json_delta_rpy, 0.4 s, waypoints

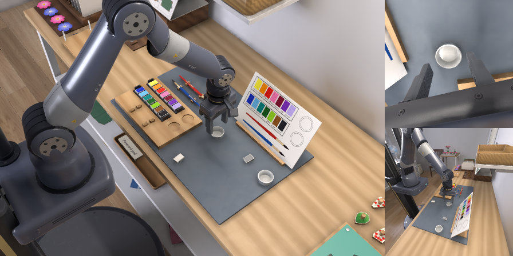R 519 -102 63, 0 0 -100, -99 -13 0, 56. Base. Camera -35 -754 1056, 37 53 -76, 81 -59 -1

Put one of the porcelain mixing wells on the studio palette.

{"arm": {"position": {"x": 0.3, "y": 0.3, "z": -33.1}, "rotation": {"roll": 0.0, "pitch": 0.1, "yaw": 0.0}}, "base": {"forward": 0.0, "left": 0.1, "turn_left": 0.0}}
